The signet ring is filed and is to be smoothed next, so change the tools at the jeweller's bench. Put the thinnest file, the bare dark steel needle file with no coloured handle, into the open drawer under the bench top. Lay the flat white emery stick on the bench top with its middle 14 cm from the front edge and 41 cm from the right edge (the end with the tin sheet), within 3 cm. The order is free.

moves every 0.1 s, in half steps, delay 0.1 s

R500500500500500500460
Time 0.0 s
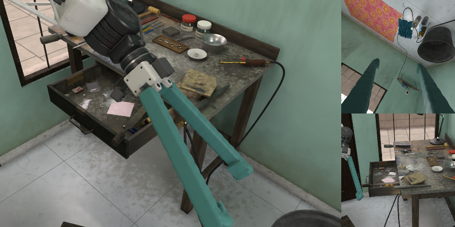C541 R541626338563554445541538583190e378498348

R502502520502500502460
R504508552507500505460
R504516589512500508500
R507522615516498511460
R504522629519496513460
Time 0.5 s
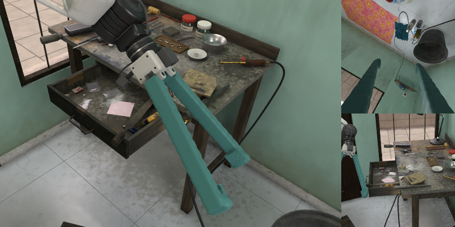C541 R542629355560561449539534586169e382500354

R500516632521496512460
R497512635521496512460
R493508636521494512460
R489504634521494512460
R485502635521494512460
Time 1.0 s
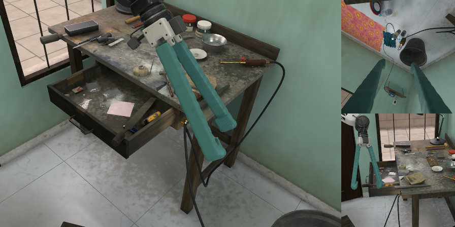C541 R540632391554575461533524591124e387503363

R483504636519492513460
R479502636518492511460
R477504637520492510460
R474500635521492512460
R470502634521492512460
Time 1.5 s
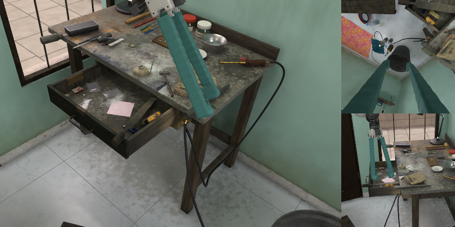C541 R534632427547585475527513595079e390506373

R468504634519492513460
R464502635518490511460
R462504635520490510460
R460506634520492510460
R458508632519492513460
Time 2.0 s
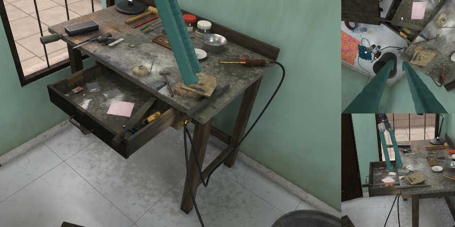C541 R524634463540591490520502598034e393511384

R454512633519490513467
R451514631521490512500
R449518630520490510500
R449528630520490510500
R443538631520490510500
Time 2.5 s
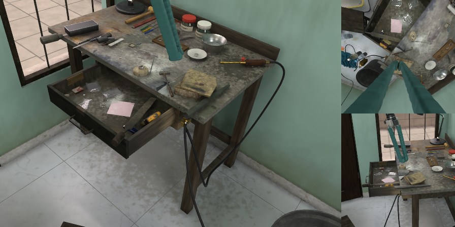C541 R510638498531595506513490599000e395516395

R440548627519490513500
R438560628519490513500
R438570624521490512500
R446564602518490509500
R462546568514494508500
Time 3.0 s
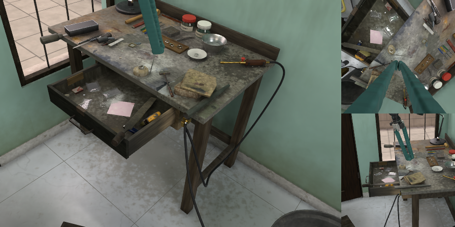C541 R494654530521596520507478597000e397523408

R479526539511496504500
R491512518
hold
R500502500
hold
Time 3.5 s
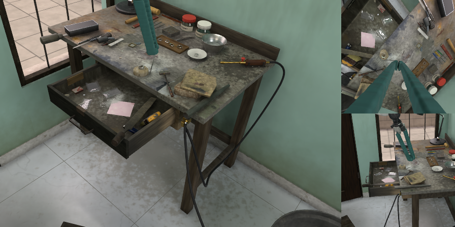C541 R491658536519595524505474596000e397524410

hold
R501514506490500510500
R502526512479500518500
R505540515473500521500
R502530512475500519500
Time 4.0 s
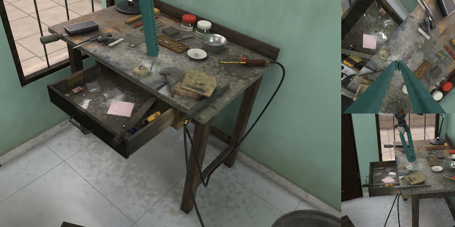C541 R491662538509599513507486599000e406536422

R502532512477500517500
R501534508484500513500
R501534504491500508500
R500522500
R498512500498500500500
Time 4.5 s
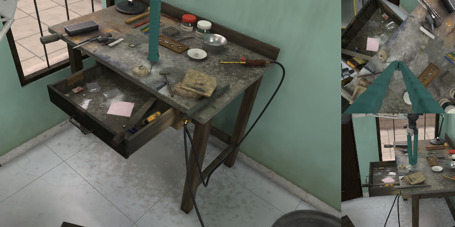C541 R491671540500600500508500600000e416552436

hold
hold
R500500498
R500504498
R500506500
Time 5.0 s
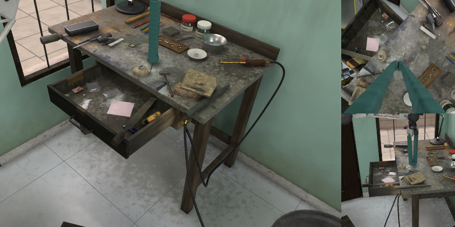C541 R491671539500600500508500600000e416553436

R500508500
R500508500
R500508500
R500506500
R500506500
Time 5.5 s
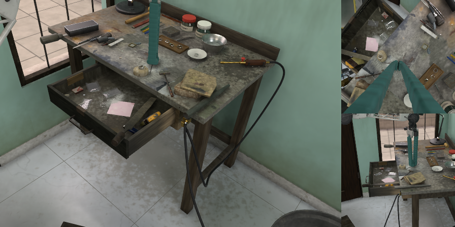C541 R491673539500600500508500600000e416553436

R500500500
hold
hold
hold
hold
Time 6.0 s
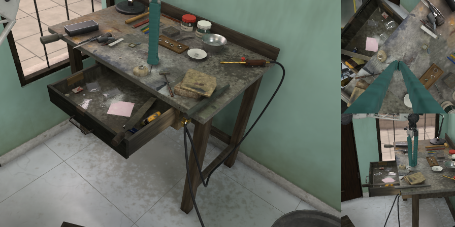C541 R491673539500600500508500600000e416553436

hold
hold
R500502502
R503502516
R504502532
R503504540
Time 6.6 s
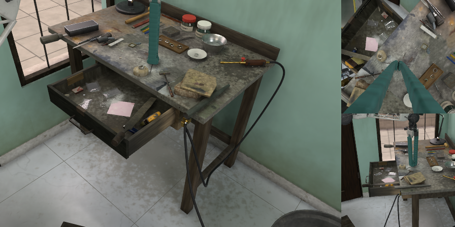C541 R492673542500600500508500600000e417556439

R504504542
R503504540
R503502538
R502502524
hold
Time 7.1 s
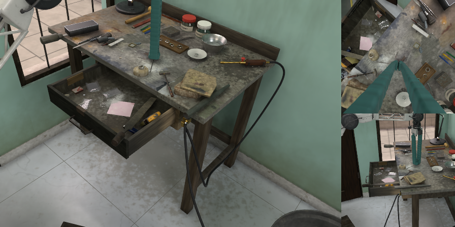C541 R492673552500600499508501600000e419567447

R500492500
R500484498502506500520
R499484494502528500500
R498488490500548500500
R499494486500562500500
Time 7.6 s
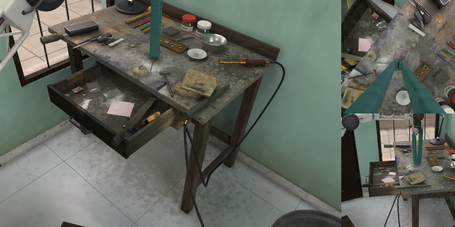C541 R492671552500600500522500598004e419565446

R499498484500570500500
R499496484500572500500
R499498486500570500500
R499496486500570500500
R499496484500572500500
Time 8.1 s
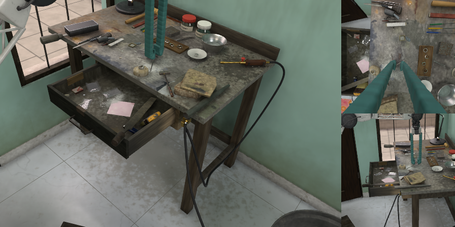C541 R492670548500600500576500566020e418560442

R497498484500572500500
R499498484500570500500
R499498486500568500500
R499496486500560500500
R498496490500540502500
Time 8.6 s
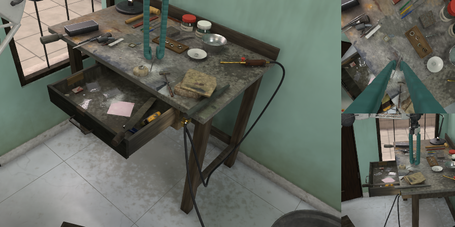C541 R492670544501600500600499506020e416556439

R499498494500520502500
hold
hold
R500500500
hold
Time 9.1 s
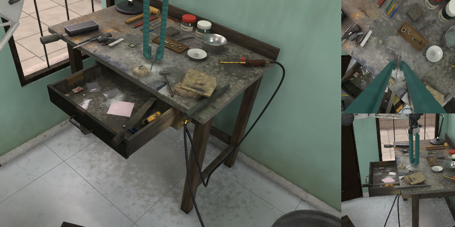C541 R492670543500600501600500493020e417556438

R500500498
R499504484
R496506470
R496506466
R496506470
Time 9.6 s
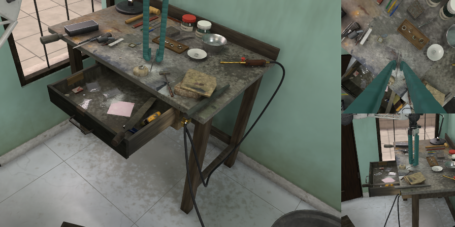C541 R491671539500600501600500493020e416552435

R498504480
R498500490498502500500
R499500496
hold
hold
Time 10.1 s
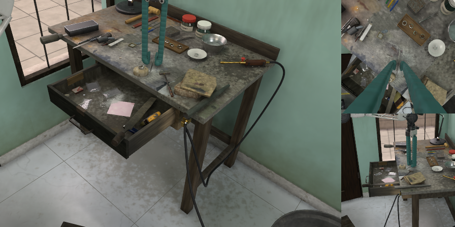C541 R491672536500600500600500492020e415550433

hold
R500500500
R500504500
R500506500
R500508498
R500506498
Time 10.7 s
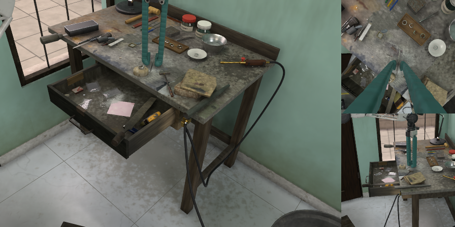C541 R491673536500600500600500492020e415550433

R500506500
R500508500
R500500500
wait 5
R500500498500500500480
hold
hold
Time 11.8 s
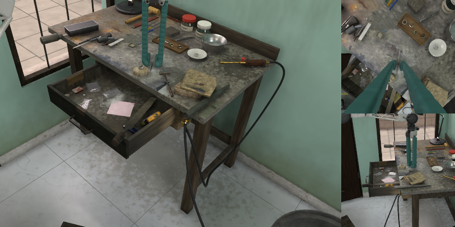C541 R491674536500600500600500492020e415550433

hold
hold
hold
hold
R502498502500510500500
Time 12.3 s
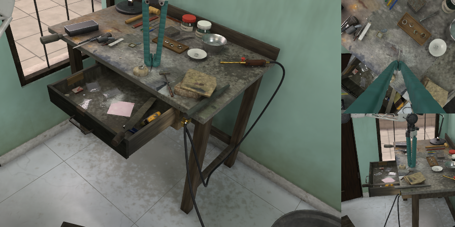C541 R491674536500600500600500492000e415550433

R509498502500526500500
R514500501500538500500
R516500501500544500500
R516502499500546500500
R516502499500546500500
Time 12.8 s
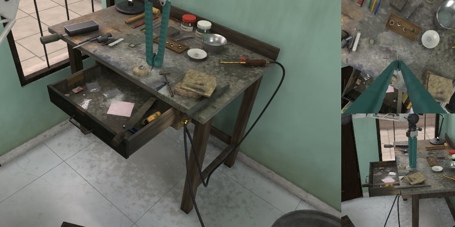C541 R494674536500600500591500460000e417552434

R516502499500548500500
R514502501500550498500
R511502504500546498500
R504502509500542500500
R497502517500532500500
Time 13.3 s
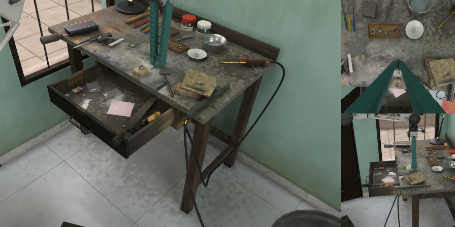C541 R497674537500600500566500425000e419555436

R488502525500522500500
R481500530
R477502531500498500500
R473502531500488500500
R473502529500478500500
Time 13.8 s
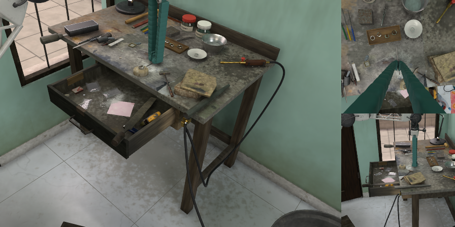C541 R492673544500600499562500421000e418559441

R479498518502480500500
R489488508502490500500
R499486504502478500500
R507488503500450500500
R509492502500430500500
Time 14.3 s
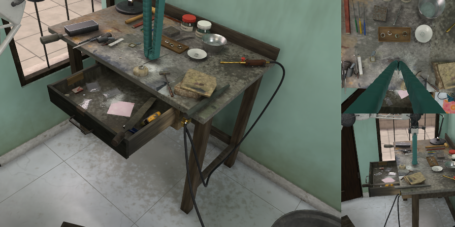C541 R490671547501600500580499440000e416559442

R511496504500424502500
R509498504500424502500
R509498504500424500500
R509494502502422500500
R509494504500422500500
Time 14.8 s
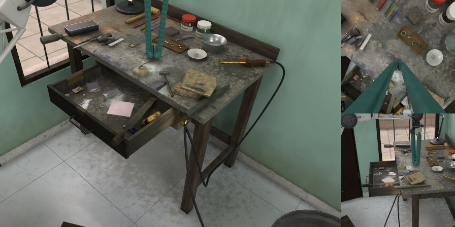C541 R492670549500600500600500507000e418562443

R509496504500426500500
R507498505500430500500
R508498500502446500500
R504500501500470498500
R502498500500488498500
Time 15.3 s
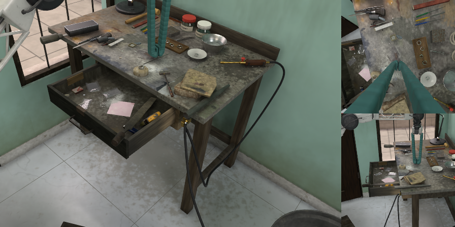C541 R494670549500600500582500557000e420564445

hold
hold
hold
R509508502500482500500
R516516507500466500500
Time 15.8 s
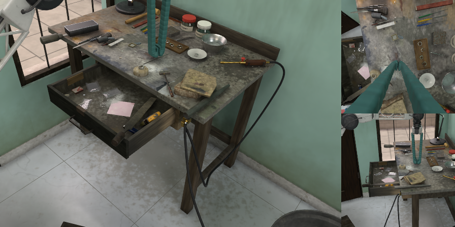C541 R495670550500600500578500562000e420565445

R513520506500474500500
R505512503
R500506500
R497504496
R482504481
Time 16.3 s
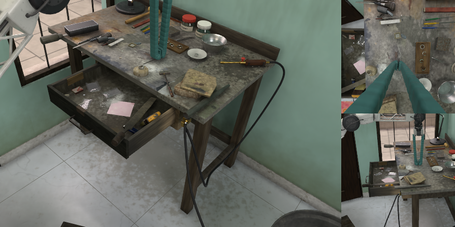C541 R496673551500600500571500571000e421567446

R463504466
R451504458
R453504456
R453504456
R451504456
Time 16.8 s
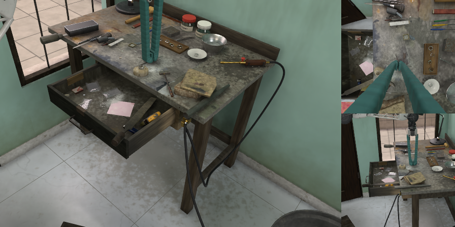C541 R486673541501600501571499571000e412550435

R451504458
R451504458
R453504458
R453504456498500502500
R453504458
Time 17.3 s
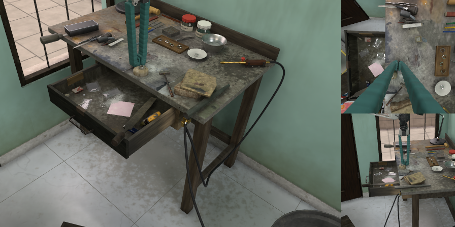C541 R473673530501600501571499571000e403536425

R456504461
R473504475
R490502490
R498490498498504502500
R496478501498510502500
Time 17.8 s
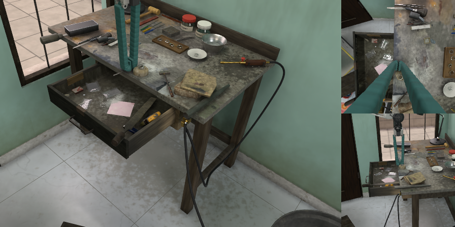C541 R467673524500600500571500570000e399531421

R487472494500530500500
R479478488500552500500
R474482482500566500500
R474488482502572500514
R476492482510572498500
